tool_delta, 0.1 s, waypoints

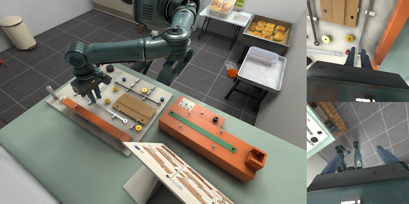R -372 294 911, 0 100 0, -64 0 77, 110. L -222 507 415, 0 100 1, -55 1 -83, 18. Base. Camera 561, 2 79 62, 100 -2 0

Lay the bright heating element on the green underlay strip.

R500500500 L497503509 B500500500
